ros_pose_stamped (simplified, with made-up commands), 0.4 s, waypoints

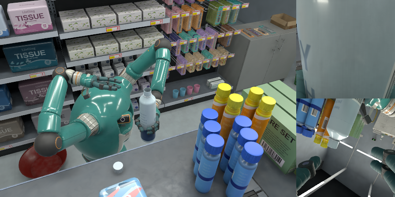R 193 -177 1461, 95 28 -15, -31 85 -43, 78, tips 0 -48 146, 12 47 147, -12 47 147. L 348 -210 1289, 21 -98 1, -98 -21 1, 13, tips 0 19 143, 12 -10 142, -12 -12 143. Camera 641 -889 2078, -30 71 -64, 92 39 1
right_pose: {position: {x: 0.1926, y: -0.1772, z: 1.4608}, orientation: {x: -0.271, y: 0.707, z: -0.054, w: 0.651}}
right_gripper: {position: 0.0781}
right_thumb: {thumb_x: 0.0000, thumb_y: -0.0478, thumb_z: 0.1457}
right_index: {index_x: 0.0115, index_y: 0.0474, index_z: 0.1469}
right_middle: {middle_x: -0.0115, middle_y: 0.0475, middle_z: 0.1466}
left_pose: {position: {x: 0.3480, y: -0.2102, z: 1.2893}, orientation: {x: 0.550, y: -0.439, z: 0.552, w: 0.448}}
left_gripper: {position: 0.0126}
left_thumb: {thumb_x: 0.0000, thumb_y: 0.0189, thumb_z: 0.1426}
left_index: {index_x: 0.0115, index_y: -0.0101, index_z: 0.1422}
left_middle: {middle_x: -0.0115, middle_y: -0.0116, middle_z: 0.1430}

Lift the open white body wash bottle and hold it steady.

right_pose: {position: {x: 0.1223, y: -0.2276, z: 1.4256}, orientation: {x: -0.359, y: 0.642, z: -0.181, w: 0.653}}
right_gripper: {position: 0.0782}
right_thumb: {thumb_x: 0.0000, thumb_y: -0.0485, thumb_z: 0.1456}
right_index: {index_x: 0.0115, index_y: 0.0476, index_z: 0.1469}
right_middle: {middle_x: -0.0115, middle_y: 0.0479, middle_z: 0.1463}
left_pose: {position: {x: 0.3302, y: -0.2210, z: 1.1957}, orientation: {x: 0.550, y: -0.442, z: 0.547, w: 0.451}}
left_gripper: {position: 0.0000}
left_thumb: {thumb_x: 0.0000, thumb_y: -0.0042, thumb_z: 0.1322}
left_index: {index_x: 0.0115, index_y: 0.0007, index_z: 0.1388}
left_middle: {middle_x: -0.0115, middle_y: -0.0008, middle_z: 0.1399}
